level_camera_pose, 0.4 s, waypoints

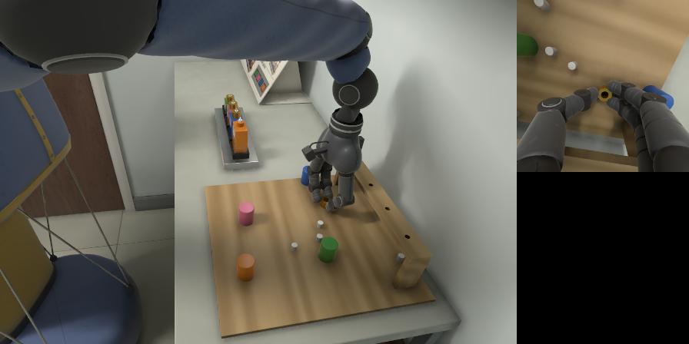R 182 499 546, 0 100 0, -36 0 93, 13, tips 0 -18 176, 15 17 178, -15 18 178. Base. Camera 531, 3 62 78, 100 -5 0
R546625387500600500464500593013t500500500i500500500m500500500 B500500500

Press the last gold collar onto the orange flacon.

R544619388500600500465500594000t500508497i500495499m500493498
